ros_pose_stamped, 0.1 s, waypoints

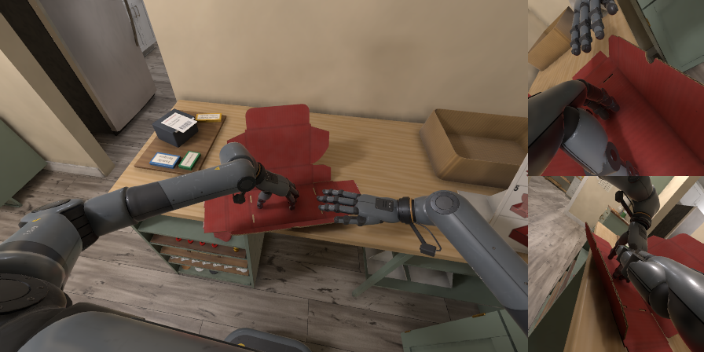R 471 -152 840, 6 35 -93, 17 92 36, 28, tips 58 103 74, 33 143 96, 6 153 102, -22 144 97. L 503 57 818, 2 0 -100, -27 96 -1, 79, tips 15 1 124, 28 -95 125, 6 -94 124, -17 -97 121. Base. Head 12 50. Camera 124 16 1408, 63 13 -77, 21 -98 0
right_pose: {position: {x: 0.4712, y: -0.1523, z: 0.8401}, orientation: {x: 0.089, y: 0.979, z: 0.181, w: 0.014}}
right_gripper: {position: 0.0280}
right_thumb: {thumb_x: 0.0575, thumb_y: 0.1032, thumb_z: 0.0739}
right_index: {index_x: 0.0333, index_y: 0.1426, index_z: 0.0963}
right_middle: {middle_x: 0.0056, middle_y: 0.1528, middle_z: 0.1019}
right_ring: {ring_x: -0.0219, ring_y: 0.1443, ring_z: 0.0972}
left_pose: {position: {x: 0.5029, y: 0.0572, z: 0.8183}, orientation: {x: -0.138, y: 0.990, z: -0.002, w: 0.012}}
left_gripper: {position: 0.0792}
left_thumb: {thumb_x: 0.0154, thumb_y: 0.0008, thumb_z: 0.1240}
left_index: {index_x: 0.0280, index_y: -0.0953, index_z: 0.1252}
left_middle: {middle_x: 0.0056, middle_y: -0.0945, middle_z: 0.1243}
left_ring: {ring_x: -0.0171, ring_y: -0.0972, ring_z: 0.1211}
base: {forward: 0.0000, left: 0.0000, turn_left: 0.000}
head: {pan: 0.207, tilt: 0.873}

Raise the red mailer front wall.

right_pose: {position: {x: 0.5563, y: -0.2026, z: 0.8297}, orientation: {x: 0.094, y: 0.986, z: 0.135, w: 0.013}}
right_gripper: {position: 0.0289}
right_thumb: {thumb_x: 0.0576, thumb_y: 0.1031, thumb_z: 0.0739}
right_index: {index_x: 0.0330, index_y: 0.1426, index_z: 0.0962}
right_middle: {middle_x: 0.0056, middle_y: 0.1525, middle_z: 0.1022}
right_ring: {ring_x: -0.0223, ring_y: 0.1448, ring_z: 0.0962}
left_pose: {position: {x: 0.5009, y: 0.0586, z: 0.8124}, orientation: {x: -0.136, y: 0.991, z: 0.002, w: 0.004}}
left_gripper: {position: 0.0810}
left_thumb: {thumb_x: 0.0166, thumb_y: 0.0005, thumb_z: 0.1240}
left_index: {index_x: 0.0280, index_y: -0.0950, index_z: 0.1252}
left_middle: {middle_x: 0.0056, middle_y: -0.0954, middle_z: 0.1248}
left_ring: {ring_x: -0.0175, ring_y: -0.0974, ring_z: 0.1211}
head: {pan: 0.196, tilt: 0.871}
